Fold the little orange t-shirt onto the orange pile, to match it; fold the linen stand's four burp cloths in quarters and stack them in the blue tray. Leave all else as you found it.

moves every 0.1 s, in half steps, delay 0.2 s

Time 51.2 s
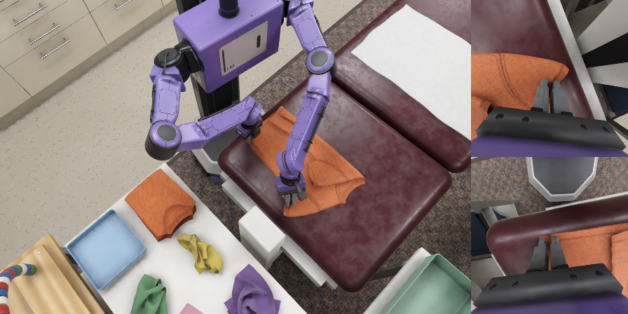C567 R504819401500600500573500569006e443730356 L541818334507593463402501482004e564744430

hold
R503504500
R503504500500500500490
hold
hold
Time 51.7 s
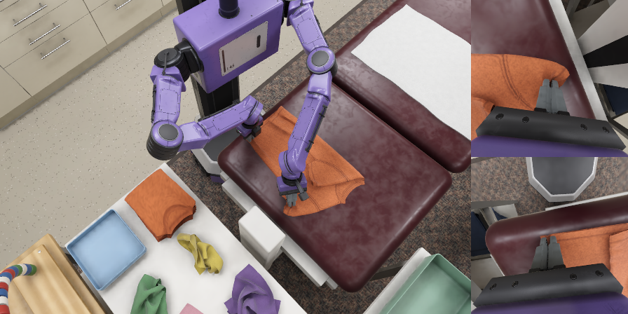C567 R504819402500600500573500569005e444729356 L541818334506593464402500483004e564744430

hold
R501498501497500503500 L510492510499498504500
R504492504494500506500 L517478517497496506500
R509486505492500509500 L526466522496496510500
R509482508490500510500 L525460524496496510500
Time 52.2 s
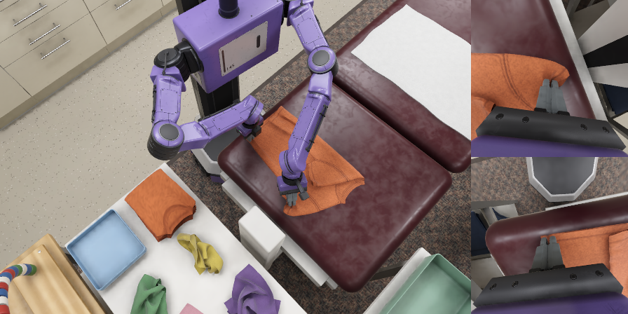C567 R505819402499600499573502569005e445729356 L543817335505593463402498482004e568742431

R509482508490500510500 L526460525497496511500
R507482507490500510500e543480510 L523460525497496511500
R507486507489500512500e550480514 L526464525496496516500
R507488507486500514500e557478519 L527466526495494517500
R509488508485500516500e566476524 L529466528493494519500
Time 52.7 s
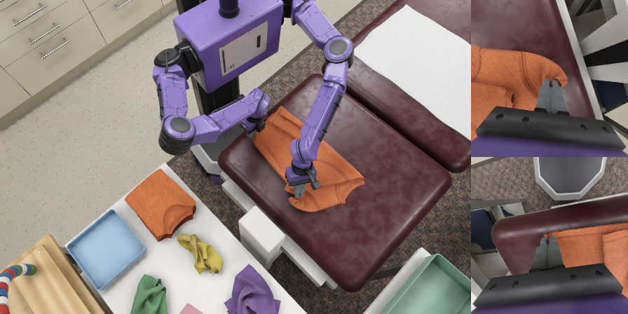C567 R506815403491599492572512568005e455724358 L548809340499592460403490479004e580737437

R510488510483500517500e568478527 L529466528493494519500
R510488510483500517500e567474531 L529464528495494520500
R509490508483500517500e564476534 L529466528495494520500
R509490508485500516500 L529466528493494521500
R510490510483500517500 L529468528493494521500
